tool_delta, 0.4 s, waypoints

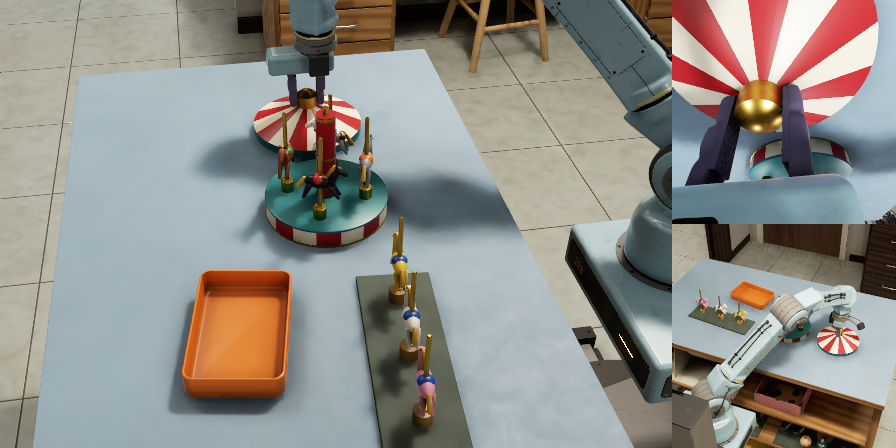R -33 738 1266, 1 100 0, 99 -1 17, 32. Camera 1622, 0 62 78, 100 0 0

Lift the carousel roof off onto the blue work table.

R501501504500500500490
